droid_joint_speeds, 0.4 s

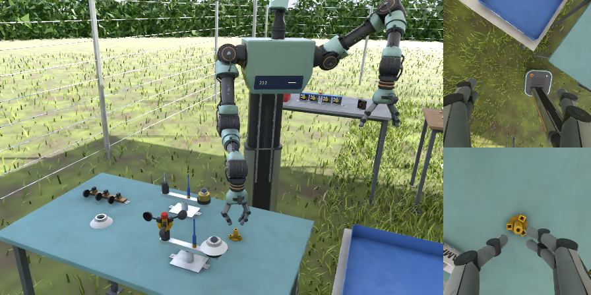R joints 21 1 61 1 -82 -102, 525 -243 82, 0 0 -100, -20 98 0, 29, tips 0 -24 146, 12 22 146, -12 23 147. L joints -21 136 122 120 -49 119, 412 362 451, 0 0 -100, 0 -100 0, 126, tips 0 75 145, 12 -74 147, -12 -74 147. Torso joints 929. Base. Camera 1755 -443 885, -93 10 -36, 10 99 2

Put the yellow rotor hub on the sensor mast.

[0.01, 0.00, -0.04, 0.00, 0.03, 0.00, 0.77, 0.000, 0.000, 0.000, 0.000, 0.000, 0.000, 0.000, 0.000, 0.000, -0.01, 0.01, -0.01, 0.01, 0.00, -0.01, 0.00, 0.000, 0.000, 0.000, 0.000, 0.000, 0.000, 0.000, 0.000, 0.000, 0.000, 0.000, 0.000, 0.000]
